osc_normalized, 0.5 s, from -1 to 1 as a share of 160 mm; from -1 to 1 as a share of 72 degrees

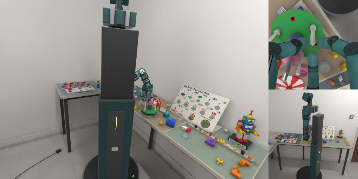R 74 -275 947, 1 -1 -100, 71 71 0, 20, tips 0 -18 153, 15 9 152, -16 9 153. Base. Camera -943 82 1391, 92 -22 -32, -20 -98 9

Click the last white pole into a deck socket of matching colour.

[-0.001, -0.005, -0.011, 0.000, 0.000, 0.000, 0.88, 0.000, 0.030, 0.000, -0.027, -0.011, 0.000, 0.035, -0.022, 0.000, 0.000, 0.000, 0.000]
